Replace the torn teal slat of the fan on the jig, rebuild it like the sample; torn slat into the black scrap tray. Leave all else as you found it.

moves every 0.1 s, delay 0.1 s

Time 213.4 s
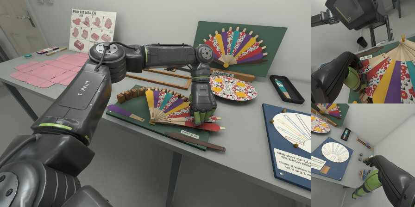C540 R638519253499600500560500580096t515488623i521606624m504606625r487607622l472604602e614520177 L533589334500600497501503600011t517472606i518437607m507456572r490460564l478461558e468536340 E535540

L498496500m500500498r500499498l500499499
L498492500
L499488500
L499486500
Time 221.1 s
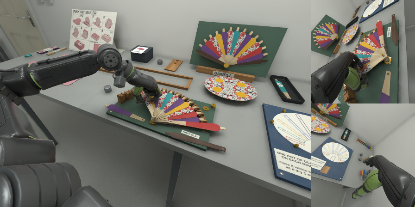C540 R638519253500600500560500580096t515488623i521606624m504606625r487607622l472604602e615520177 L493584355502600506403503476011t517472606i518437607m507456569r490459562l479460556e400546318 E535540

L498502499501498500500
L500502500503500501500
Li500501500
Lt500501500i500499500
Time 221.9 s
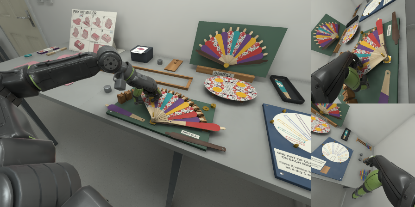C540 R638519253500600500560500580096t515488623i521606624m504606625r487607622l472604602e615520177 L492585355501600508403503475019t516478606i517432607m507456570r490459562l479460556e400547318 E535540

Li499492501r500501503l500501503
Li499495501m499500503r500500502
Lr500500502
hold
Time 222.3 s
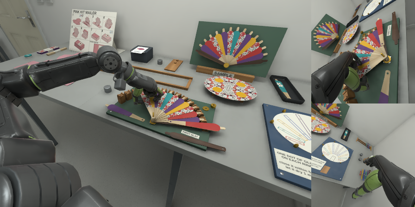C540 R638519253500600500560500580096t515488623i521606624m504606625r487607622l472604602e615520177 L492585355501600508403503475023t516479606i516425607m506456574r490459565l478461559e400547318 E535540

Li500500501
hold
Li500501501
L500498500i500502501
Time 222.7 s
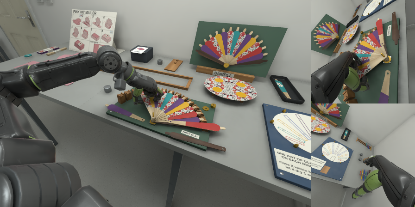C540 R638519253500600500560500580096t515488623i521606624m504606625r487607622l472604602e615520177 L492585355501600508403503475023t516479606i516425608m506456574r490459566l478461559e400547318 E535540

L501490499500502500500
L504482497500505501500i500502500e504490503
L513483491500518502500e513480510
L523488485499532502500i500501499
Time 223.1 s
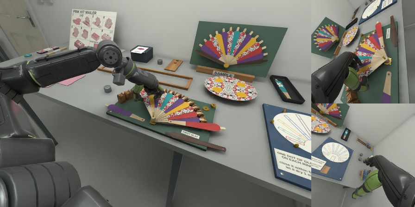C540 R638519253500600500560500580096t515488623i521606624m504606625r487607622l472604602e615520177 L495580353501600508401502488022t516479606i516427608m506456574r490459566l478461559e403542320 E535540

L529494482498539503500
L531498481498542503500
L532500481498543502500
L531500480497543501500e551485524
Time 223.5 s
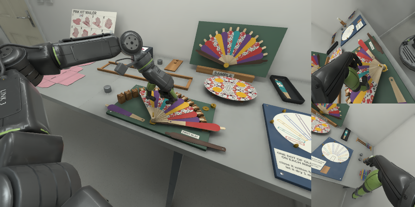C540 R638519253500600500560500580096t515488623i521606624m504606625r487607622l472604602e615520177 L508579345500600504412498548021t516479606i517428608m506456574r490459566l478461559e419533330 E535540

L531499480497544501500e555487521
L530499480498544501500e560492519
L531500480498543500500e561497515
L530500480498542500500e562500510
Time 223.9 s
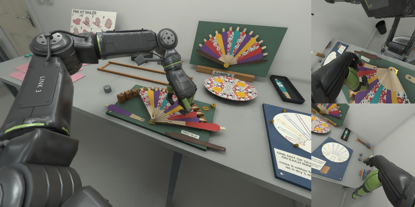C540 R638519253500600500560500580096t515488623i521606624m504606625r487607622l472604602e615520177 L521579336500600500460500592021t516479606i517428608m506456574r490459566l478461559e445529338 E535540

L529502480498542499500e563502505
L526504481498538499500e558503500
L517510487498525500500e540507499
L508515494499513500500e520507499
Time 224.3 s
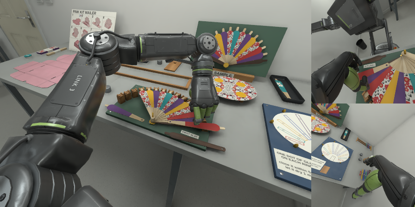C540 R638520253499600500560501580096t515488623i521606624m504606625r487607622l472604602e614520177 L532581328499600497513503599021t516479606i517428608m506456574r490459566l478461559e468531338 E535540

L501511499500505499500e507504500
L499505500e502504501
Le501503501
L499500500500500500500
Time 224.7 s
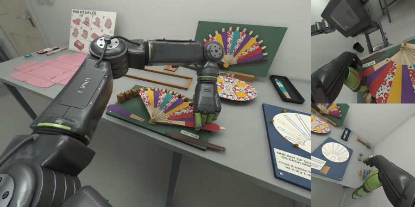C540 R638519253500600500560500580096t515488623i521606624m504606625r487607622l472604602e614520177 L533585328500600497517503598021t516479606i517428608m506456574r490459566l478461559e470532338 E535540

hold
hold
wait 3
L498499499
hold
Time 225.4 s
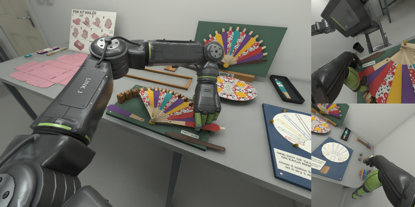C540 R638519253499600500560500580096t515488623i521606624m504606625r487607622l472604602e614520177 L533585328500600497517503598021t516479606i517428608m506456574r490459566l478461559e470533338 E535540

L498499500
hold
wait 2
L499505500500502500500
L500511501500503500500
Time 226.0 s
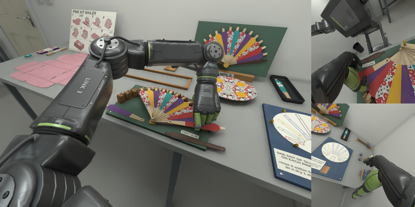C540 R638519253499600500560500580096t515488623i521606624m504606625r487607622l472604602e614520177 L533585328500600497517503598021t516479606i517428608m506456574r490459566l478461559e470533339 E535540

L500512500
L499508500
L498504500
hold
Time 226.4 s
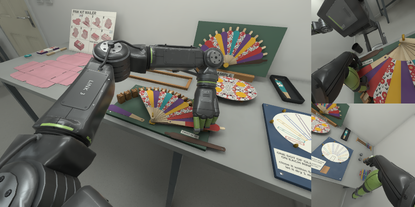C540 R638519253499600500560501580096t515488623i521606624m504606625r487607622l472604602e614520177 L533589328499600497520503598021t516478606i517428608m506456574r490459566l478461559e471535339 E535540

hold
Lt502495500i501505500
Lt501495500
hold
Li500505500
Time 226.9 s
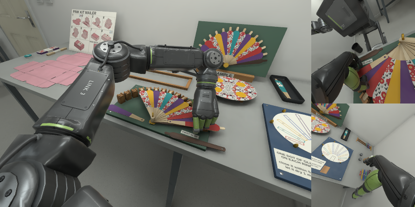C540 R638519253499600500560500580096t515488623i521606624m504606625r487607622l472604602e614520177 L533590328499600497520503598016t517475606i517432608m506456574r490459566l478461559e471535339 E535540

Li500505500
Lt500498500i500505500
Lt501497501i501505500
Lt501496501i501505500
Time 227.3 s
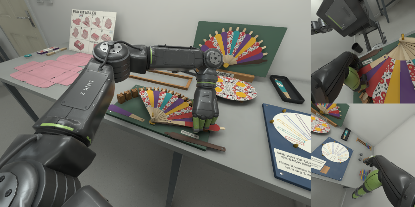C540 R638519253499600500560500580096t515488623i521606624m504606625r487607622l472604602e614520177 L533590328499600497520503598012t517473606i518436608m506457574r490459566l478461559e471535339 E535540

Lt501500500i500501499
Lt500499499i500501498m500500498r500500498l501500499
Lm500500497r500500497l501500498
hold
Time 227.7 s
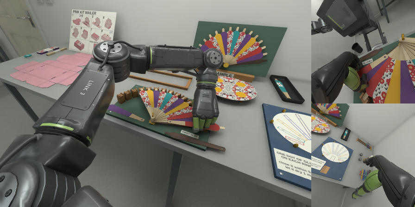C540 R638519253499600500560500580096t515488623i521606624m504606625r487607622l472604602e614520177 L533590328499600497520503598011t517472606i518437608m506456573r490459565l479461559e471535339 E535540

Lm500500498r500500498l500499498
Lm500500498
hold
hold
L499496500
